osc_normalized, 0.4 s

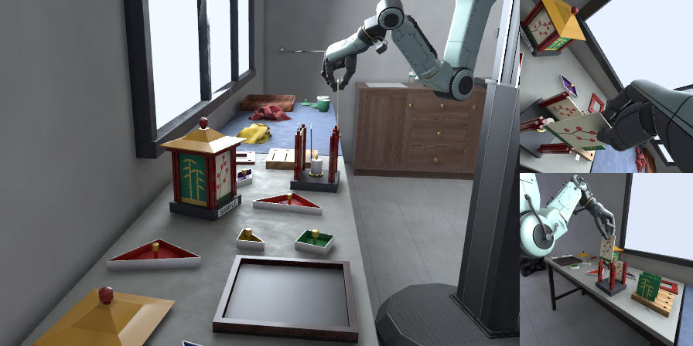R 499 -19 335, -9 -42 -90, 93 -35 6, 0, tips 19 47 149, 31 63 150, 8 66 150, -13 52 67. Base. Camera 943 1405 515, -13 -94 -30, -99 14 0

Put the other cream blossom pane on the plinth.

[0.035, -0.021, -0.010, -0.024, 0.013, -0.077, 1.00, 0.000, 0.000, 0.000, 0.000, 0.000, 0.000, 0.000, 0.000, 0.000, 0.000, 0.000, 0.000, 0.000, 0.000, 0.000]
